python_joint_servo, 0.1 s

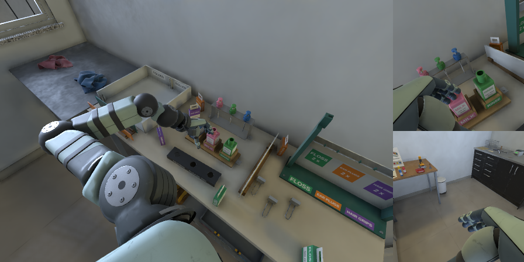R joints 167 8 18 92 83 -34 84, 468 -372 1324, 63 -26 -73, -57 -79 -21, 81, tips 13 -10 103, 18 89 104, 3 90 105, -11 90 102. L joints 110 123 72 134 53 11 -54, 337 399 980, 16 -38 -91, -93 -38 0, 71, tips 12 3 105, 18 -82 106, 3 -81 106, -11 -81 102. Torso joints 789. Base. Head 58 50. Camera 93 67 1518, 34 54 -77, 85 -53 0
right.servo_j([2.916, 0.132, 0.308, 1.612, 1.453, -0.589, 1.458])
right.gripper.move(0.081)
right.move_thumb(0.013, -0.010, 0.103)
right.move_index(0.018, 0.089, 0.104)
right.move_middle(0.003, 0.090, 0.105)
right.move_ring(-0.011, 0.090, 0.102)
left.servo_j([1.926, 2.145, 1.252, 2.333, 0.920, 0.185, -0.947])
left.gripper.move(0.071)
left.move_thumb(0.012, 0.003, 0.105)
left.move_index(0.018, -0.082, 0.106)
left.move_middle(0.003, -0.081, 0.106)
left.move_ring(-0.011, -0.081, 0.102)
torso.move(0.789)
base.move(0.000, 0.000, 0.000)
head.move(1.014, 0.873)

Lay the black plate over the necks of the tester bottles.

right.servo_j([2.915, 0.132, 0.308, 1.612, 1.453, -0.590, 1.458])
left.servo_j([1.900, 2.292, 1.171, 2.346, 0.850, 0.216, -1.114])
left.gripper.move(0.080)
left.move_thumb(0.012, 0.008, 0.104)
left.move_index(0.018, -0.085, 0.105)
left.move_middle(0.003, -0.087, 0.105)
left.move_ring(-0.011, -0.086, 0.102)
